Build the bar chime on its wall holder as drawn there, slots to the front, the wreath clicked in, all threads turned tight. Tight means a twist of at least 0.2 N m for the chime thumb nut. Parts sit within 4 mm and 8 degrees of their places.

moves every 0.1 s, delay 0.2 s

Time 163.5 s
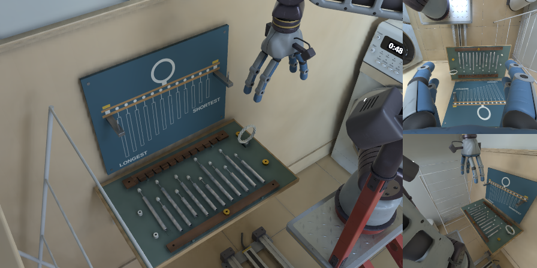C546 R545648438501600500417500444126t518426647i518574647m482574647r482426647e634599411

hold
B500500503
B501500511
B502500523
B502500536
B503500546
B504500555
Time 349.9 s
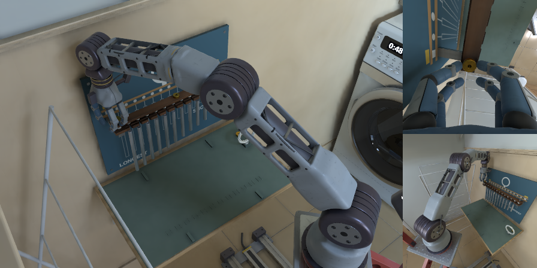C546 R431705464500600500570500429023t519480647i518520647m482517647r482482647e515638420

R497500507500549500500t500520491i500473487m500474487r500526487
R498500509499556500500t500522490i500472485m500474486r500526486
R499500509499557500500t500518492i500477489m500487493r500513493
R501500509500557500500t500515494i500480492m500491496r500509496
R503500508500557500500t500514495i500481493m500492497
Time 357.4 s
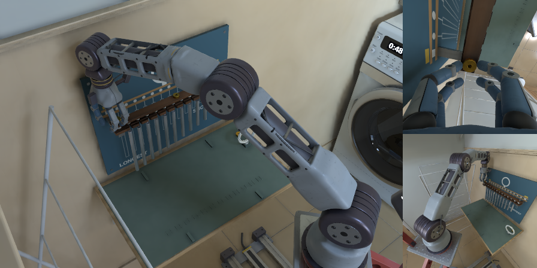C546 R431705464500600500574500432024t519481647i518520646m482518647r482481646e515638420

R497500504500534500500t500515494i500482493m500483493r500517493
R497500507500549500500t500522490i500472487m500473486r500526487
R498500508500556500500t500516494i500481492m500485493r500514494
R500500508500557501500t500508497i500491497m500502501r500497501
R501500508500557501500t500507497i500492497
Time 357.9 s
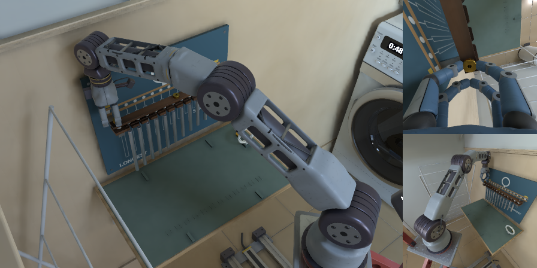C546 R430705466500600500515500401018t518483646i518517646m482505642r482494642e513641421

R503500508499557500500t500508497i500491497r500498501
R505500508499557500500t500510497i500490496m500499500r500501500
R506500507500558500500t500509497i500491497m500500501r500501500
R507500505500558500500t500509497i500488496m500498499r500502499
R508500503500557501500t500510496i500487495m500497498r500503499
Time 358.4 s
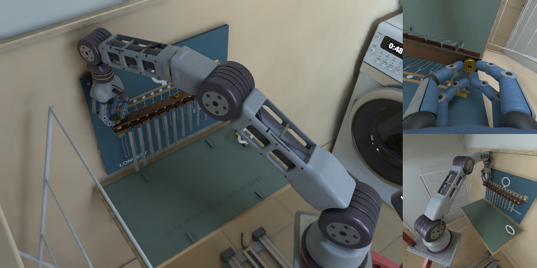C546 R432705471500600500416500446019t518483646i518518646m482507643r482492643e513642424

R508500501500557501500t500508497i500490496m500500499r500500501
R508500500499557500500t501506498i500492497m500503501r500497501
R508500498499558500500t501505498i499494498m500505502r500496501
R508499496500558500500t501506498i499493498m500502501r500498500
R507499494500557500500t500505498i499494498m500502501r500498501
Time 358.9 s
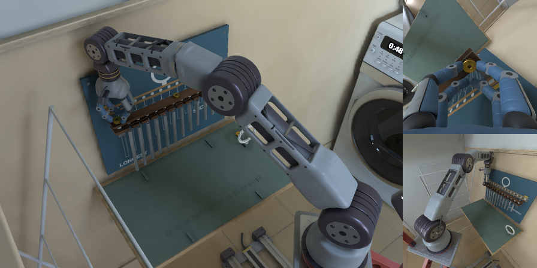C546 R436705471500600500407500536020t518482647i518518646m482508643r482490643e517638423

R505500493500557501500t500508497i499490496m500498499r500502499
R504500493500557501500t500510496i499487495m500495498r500505498
R503500492500557500500t500511496i499485495m500492497r500508497
R501499491499558500500t500513495i499482493m500492496r500508496
R499499491500558500500t500511496i499485494m500496498r500504498
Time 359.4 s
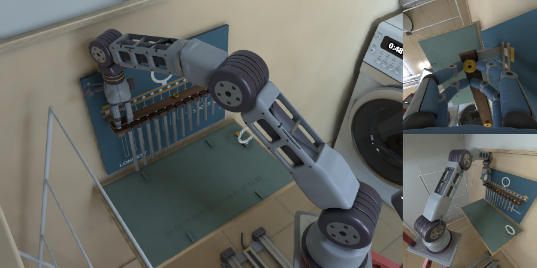C546 R439705467500600500484500599019t518483646i518518646m482506642r482492642e520633420

R497499492500557500500i499484494m500496498
R496499493500557501500t500509497i499487495m500499500r500501500
R494500494500558501500t501510496i499486494m500498499r500502499
R493499495500558500500t501508497i499488496m500499500r500501500
R492499497500557500500t500507498i499491497m500502501r500498501
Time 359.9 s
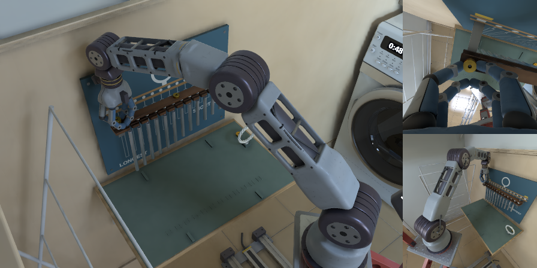C546 R437705463500600500578500562019t518483646i518518646m482506642r482492642e519632418

R492499498500555501500t500508497i499489496m500501500r500500501
R494499499500546501500t500509497i499488496m500499500r500501500
R495499500500533500500i499487496m500497499r500503499
R498500500500518500500t500506498i499492498m500502501r500498501
R499500500500507500500t500505498i499495498m500505501r500495501
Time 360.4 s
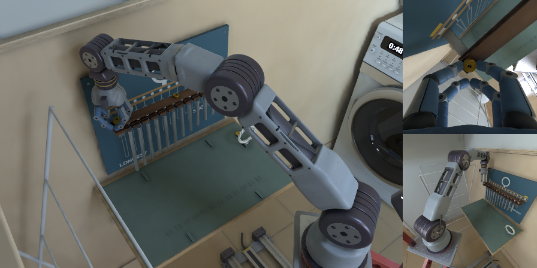C546 R433705462500600500598500480019t518483647i518518646m482506643r482492643e517635418

Rt500503499i498497499m500507502r500493502
Rt500505498i498496498m500504501r500496501
R501499500500499500500t500503499i499497499
R501500500500498500500t500501500i500499500m500498500r500502500
R501500500500495500500t500499500i500500501m500498499r500502499
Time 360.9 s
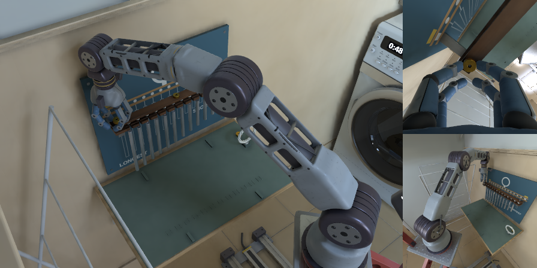C546 R433705463500600500597500475021t518482647i518519646m482512644r482487645e517635419

R501500499500490500500i500501500m500499499r500501499
R503500499500482500500
R505500500500466500500t500499499i500501499m500502500r500498500
R508500502500451500500t500497500i500503500m500504501r500496501
R508500503500444500500t500497500i500503500
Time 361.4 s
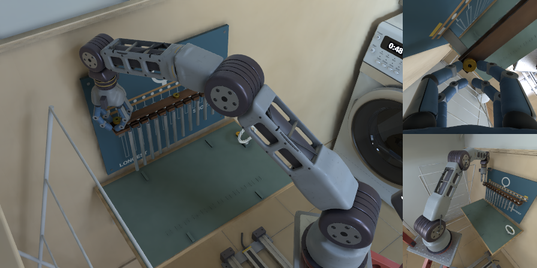C546 R435705462500600500599500514025t518480647i518521646m482511644r482487644e518634418

R508500504501443500500t500498500m500504501r500496501
R506500506501443499500i500501500m500506501r500495501
R506500507500443499500i500499500m500506502r500495502
R504501508500443500500t500501500m500506502
R502500508500443500500r500497501
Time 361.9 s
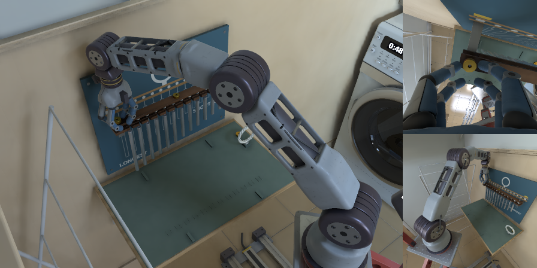C546 R438705465500600500547500588030t518477647i518523646m482518645r482481645e520632419

R500500508500443500500
R498501509500443500500
R497499508501442500500m500501500
R495500507501442500500
R494500506500443500500
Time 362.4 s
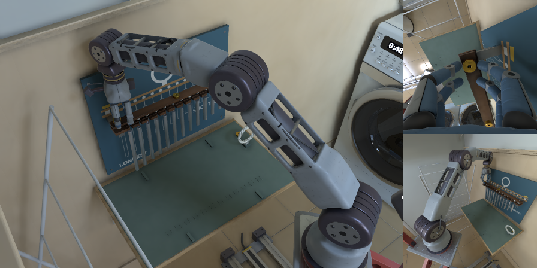C546 R438705469500600500447500585028t518478647i518522646m482521646r482478646e519634421

R493501505500443499500
R492500503501443500500
R491500501501443500500
R491500499500443500500
R491500497500443499500
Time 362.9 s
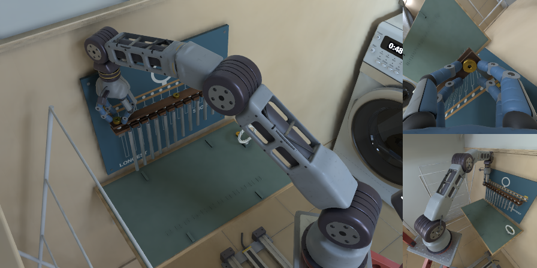C546 R434705471500600500400500497028t518478647i518522646m482522646r482478646e516639423

R493500496500443499500
R493500494501442500500
R495500493500442500500
R496500492500443500500
R498500492500443500500
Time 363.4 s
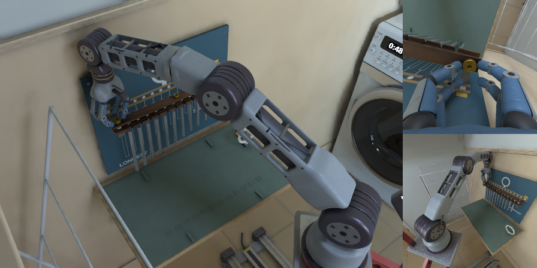C546 R430705469500600500453500412028t518478647i518522646m482522646r482478646e513642423

R500499491500443500500
R502500491501443500500
R503500492501445500500
R504499494500454500500
R503501496500467500500
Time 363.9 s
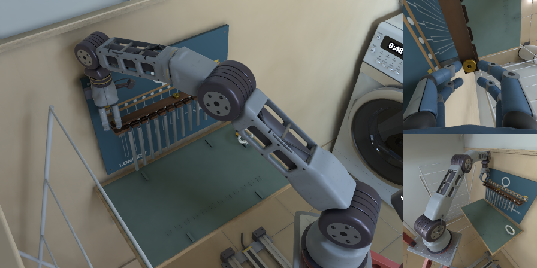C546 R430705464500600500552500414028t518478647i518522646m482522646r482478646e514639420

R502500498500482500500
hold
hold
R500499500500500500500
hold
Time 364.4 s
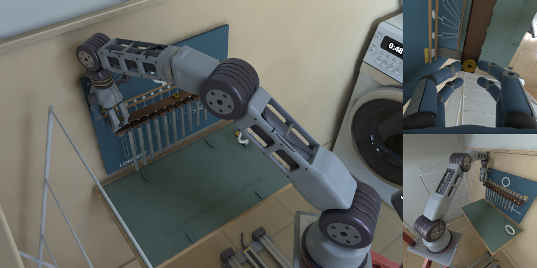C546 R431705463500600500576500435028t518478647i518522646m482522646r482478646e515638419

R500500500t500502500i500499500m500499500r500501500
R500501500500502500500t500505500i500496500m500495500r500505500
R499500500500505500500t500505500
R499500501500511500500t500500499i500496500m500495500r500505500
R498500502500519500500t500499499i500501500m500495500r500505500
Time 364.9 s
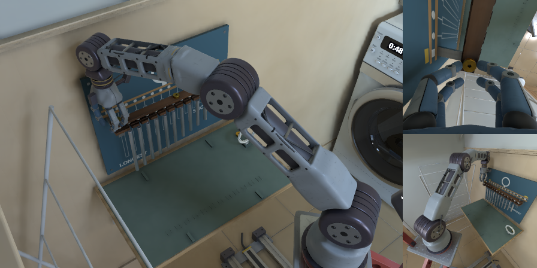C546 R431705463500600500574500432024t518480647i518520647m482519646r482482646e515638420

R498500505500534500500t500503499i500499500m500499500r500501500
R497500507500549500500t500518494i500478491m500480491r500520491
R498500508500556500500t500532485i500459476m500462476r500538476
R499500509499558500500t500539475i500451462m500456463r500544463
R501500509499559501500t500537477i500453466m500465472r500535472
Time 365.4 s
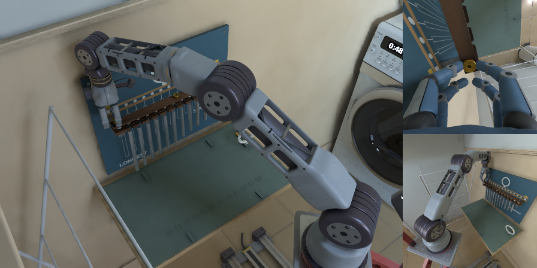C546 R430705466500600500514500401018t518483646i518517646m482505642r482495642e513641421

R503500508500559501500t501535479i500454468m500466475r500534475
R504499507500558500500t501533481i500455470m500468477r500532477
R505499506500558500500m500468478
R507500504500558500500i500456471m500469478r500531478
R508499503499558500500t499532482i500457472m500469479
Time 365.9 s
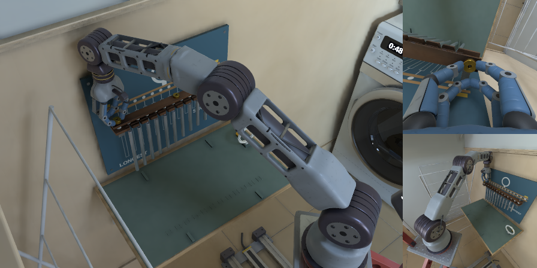C546 R431705471500600500420500440017t519484646i518517646m482505641r482496641e514642423

R508499501499558500500
R509499499500559500500m500470479r500530479
R508499498500559501500i500458473
R508499496500558501500
R507499495500558500500t501531483r500530480
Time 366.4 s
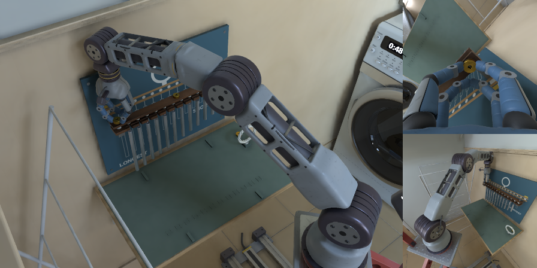C546 R436705471500600500409500540017t517484646i518517646m482505642r482496642e517637423

R505499493499558500500
R504499492499558501500
R502499492500557501500i500458474m500471480r500529480
R501499492500551500500
R500499494500542500500
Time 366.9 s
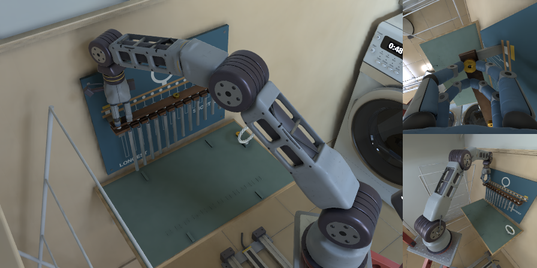C546 R438705467500600500490500599017t518484646i518517646m482505642r482495642e520633420

R499499495500533500500
R499499496500526500500
R499499498500515500500t501530484i500459475m500472481r500528481
R500499499
hold
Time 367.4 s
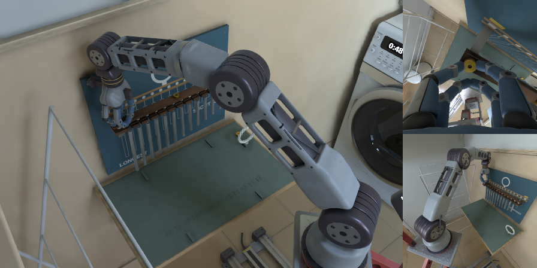C546 R438705465500600500544500590017t518484646i518517646m482505642r482495642e520632419

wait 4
R501498500
hold
hold
R500499498500512501500
R499499497500523501500
R498498497500527500500
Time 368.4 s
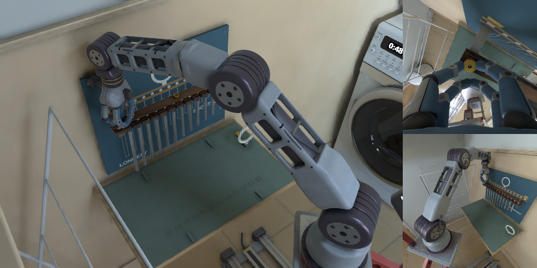C546 R438705465500600500548500588017t518484646i518517646m482505642r482495642e520632419

R498498497499525500500
R499498498500516500500
R500498499500507500500
Rt500529484i500460476m500473482r500527482
hold
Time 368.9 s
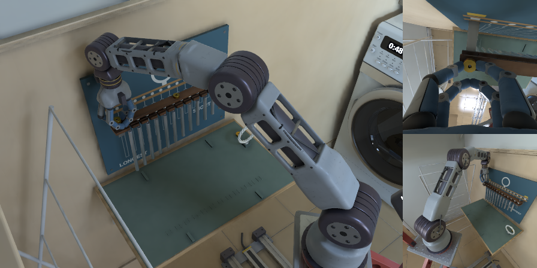C546 R437705463501600500574500567017t518484646i518517646m482505642r482495642e519632418

R501499500500503501500t501529485
R500499499500511501500
R498498498500521500500
R497499497500526500500
R497499497500526500500
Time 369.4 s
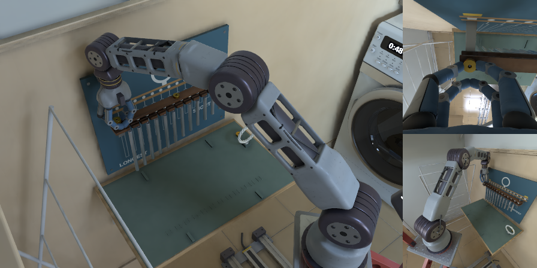C546 R436705463500600500583500556018t517483646i518517646m482505642r482495642e519633418

R499498498500517500500i499461477m500474483
hold
hold
R500499500i499461477r500526483
hold
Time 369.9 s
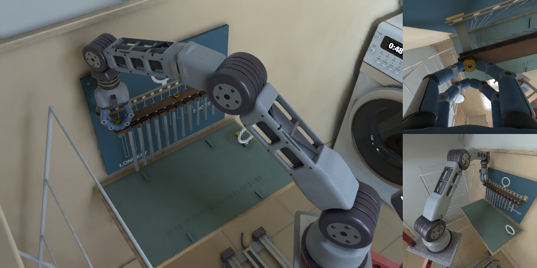C546 R436705463500600500594500535018t517483646i518517646m482505642r482495642e519633418

R500499499500503500500t502529485i499461477
R499499499500512500500i499462477m500474484
R497499499500522500500i499462477
R497499499500527500500i499462478
R497499499500526500500i498462477
R498499499500517500500i498462478
Ri498462478
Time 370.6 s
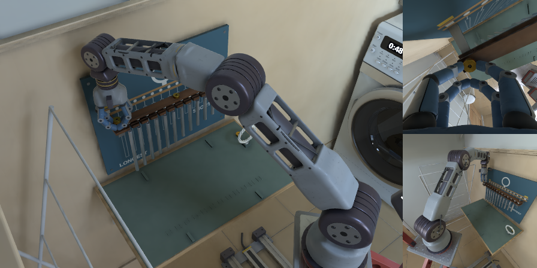C546 R434705462500600500600500507018t517483646i518517646m482505642r482495642e517634418

Rt501527486i498463479m500475484r500525484
Rt501526486i498464480m500476485r500524485
Rt501520491i498472487m500481490r500518490
R501498504t500507497i499490496m500493497r500507497
Rt500499500i500500501m500499500r500501500
Ri500501500m500500499r500500499
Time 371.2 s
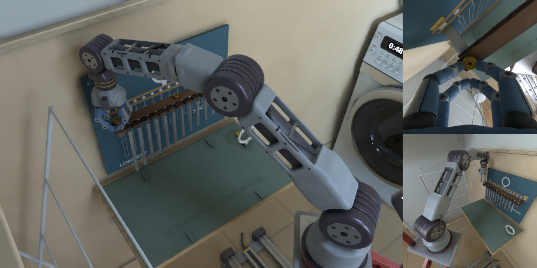C546 R434705461500600499600500497018t518483646i518517646m482506643r482495642e517634418

Rm500500499r500500499
Rt501501499i500500499m500500499r500500499
R500499501t501500499i500502499m500502500r500498500
R500493501t500497499i500505500m500509502r500491502
R502487501t500496499i500506500m500512503r500488503
